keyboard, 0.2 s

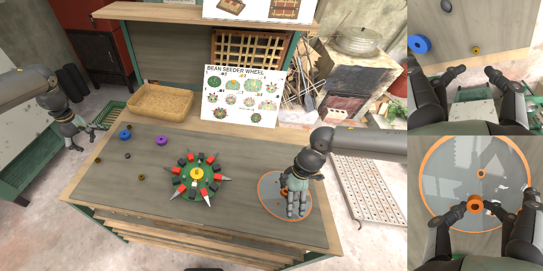R 330 695 318, 0 100 -1, 9 -1 -100, 24, tips 0 -22 144, 23 91 139, 0 20 146, -23 92 138. L -494 590 480, -1 100 1, -44 0 -90, 35, tips 0 27 145, 23 -103 129, 0 -25 147, -23 -99 133. Base. Head 0 48. Camera 731, 0 75 67, 100 0 0

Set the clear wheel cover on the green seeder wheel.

R> r2 x15 index 0 -6 5 middle 0 0 1
